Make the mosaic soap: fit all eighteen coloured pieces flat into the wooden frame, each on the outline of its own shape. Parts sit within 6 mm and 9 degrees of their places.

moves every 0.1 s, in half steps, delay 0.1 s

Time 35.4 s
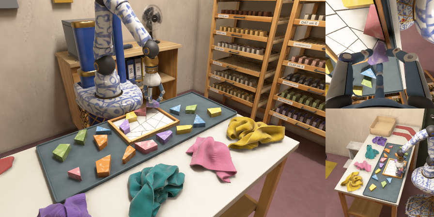C528 R485612485500600500517500598036t500473646i522513646m477513646e432495517

R498500501
R498504501
R501508502
R500510500
R498510501
R498510501
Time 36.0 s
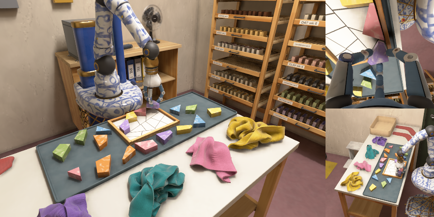C528 R485615486500600500517500598036t500473646i522513646m477513646e433495516

R500510500
R499510498
R497510500
R498510501
R501510502
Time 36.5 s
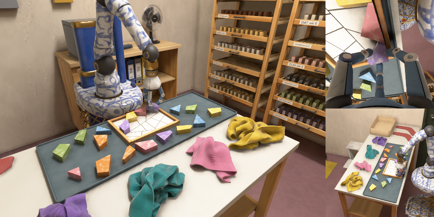C528 R484618486500600500518500598036t500473646i522513646m477513646e435496514

R501510502
R500508503i495495497m506495497
R498504501
hold
hold
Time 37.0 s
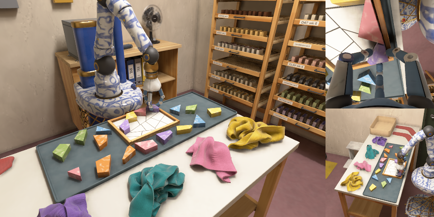C528 R484619486500600500517500598036t500473646i522512646m478512646e436496514

hold
R500500500t500504499i497498499m503498499
R500502500t500501500i499500500m501500500
Rt500499500i501500500m499500500
Rt500498500i501501500m499501500
R500494500t500498500i502501500m498501500
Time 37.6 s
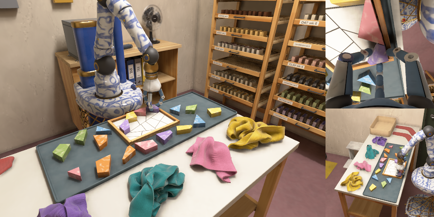C528 R484620486500600500517500598039t500471647i524513646m477513646e436496513

R500486500t500497500i502501500m497501500
R503474500t500492500i507504500m493504500
R507468499500502500500t500488500i512507501m488507501
R523472499500506500500t500490500
R543482501500508500500
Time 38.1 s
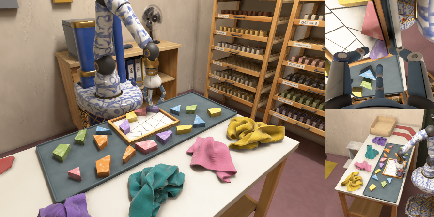C528 R488613486500600500520500598065t500459647i535520647m465520647e434496516

R570492499500514500500i503502500m497502500
R591498500500518500500
R604500499500520500500
R607502500500522500500e573530478
R607506500502522499500
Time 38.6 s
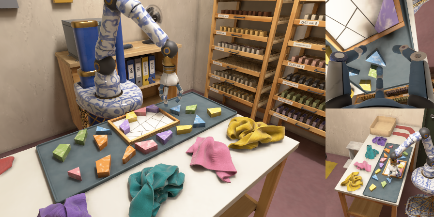C528 R511613486499600500535500593068t500458647i537521647m463521647e450501509

R604510499500520497500
R590514498499518498500
R570518499499514498500
R544514500500508497500
R521506500500504497500
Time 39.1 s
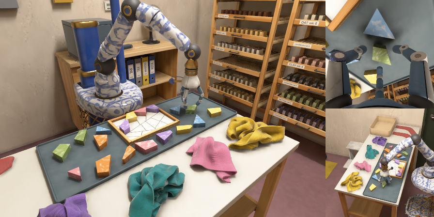C528 R532617486499600500549500587068t500458647i537521647m463521647e466511505

R507502499
hold
hold
hold
hold
R500510500t500506500i495497500m505497500
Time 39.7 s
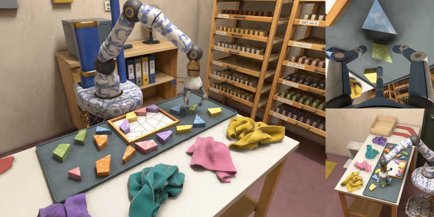C528 R533617486500600500549500587068t500458647i537521647m463521647e466511505

R500522500t500511500i490494500m510495500
R500526500t500512500i489494500m511494500
R500520500t500504499i495498499m505497499
R500512500t500502500i498499500m502499500
R500508500t500502499i498499499m502499499
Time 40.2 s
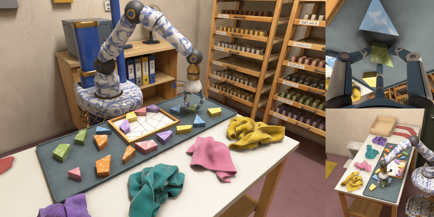C528 R533622486500600500549500587048t500468646i528516647m473516647e468513504

Rt500506499i493496498m507496498
Rt500508498i490494497m510495497
hold
hold
R498490501
R497476500
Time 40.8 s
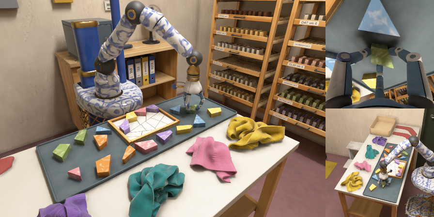C528 R533622486500600500549500587044t500470646i527516646m474515646e468513504

R493454498500506500500m508496498
R486440493500514500500
R469450484500532500500
R451468476500552500500
R435484469500570500500
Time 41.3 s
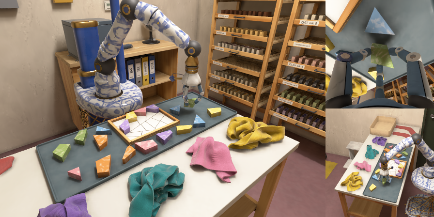C528 R527610483500600500568500573044t500470646i527516646m474515646e460507507

R424496462500582500500
R418500459500588500500
R418500459501590502500
R418500459501588502500
R417500460501588502500
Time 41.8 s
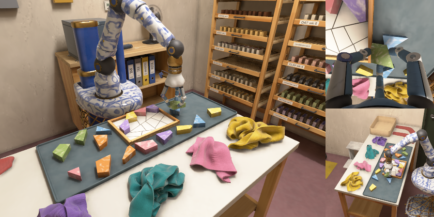C528 R507610473500600500600500508044t500470646i527516646m474515646e449501510

R420498460500588500500
R418498459500590500500
R416500458501590502500
R418500459501588502500
R420504460498586501500
